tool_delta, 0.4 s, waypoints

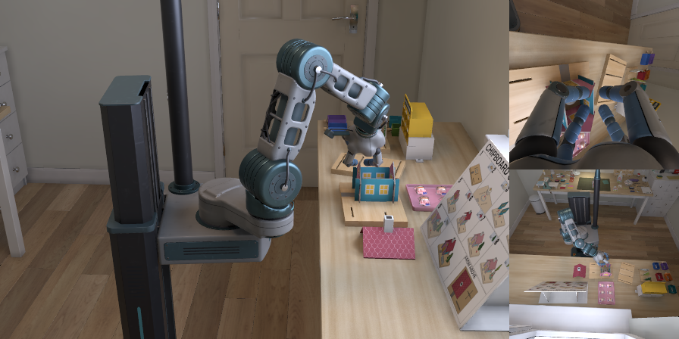R 292 708 1616, 5 76 65, 74 -46 49, 30, tips 0 -24 158, 25 0 158, 0 25 158, -25 0 157. Base. Camera 856, -1 42 91, 100 2 0

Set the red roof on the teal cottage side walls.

R507507488500500500501t500500500i500500500m500500500r500500500
